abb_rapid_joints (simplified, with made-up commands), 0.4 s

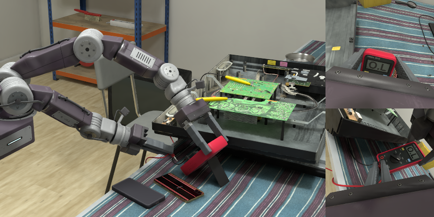R joints -55 76 52 41 -19 91, 534 382 67, 69 60 -40, 62 -23 75, 9. L joints 28 57 62 56 31 103, 690 396 125, 74 -10 -67, -13 -99 0, 82. Torso joints 561. Camera 1307 -957 866, -47 79 -39, 86 52 1
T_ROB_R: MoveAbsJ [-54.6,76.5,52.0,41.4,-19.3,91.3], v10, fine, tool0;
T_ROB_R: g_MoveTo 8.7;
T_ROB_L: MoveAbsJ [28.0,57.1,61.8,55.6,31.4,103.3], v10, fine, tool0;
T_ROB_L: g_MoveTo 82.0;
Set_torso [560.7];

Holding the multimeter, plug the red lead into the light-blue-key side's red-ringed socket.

T_ROB_R: MoveAbsJ [-54.7,76.3,52.3,41.2,-19.4,91.6], v10, fine, tool0;
T_ROB_R: g_MoveTo 0.4;
T_ROB_L: MoveAbsJ [28.1,52.6,70.3,61.2,28.1,97.9], v100, fine, tool0;
T_ROB_L: g_MoveTo 71.7;
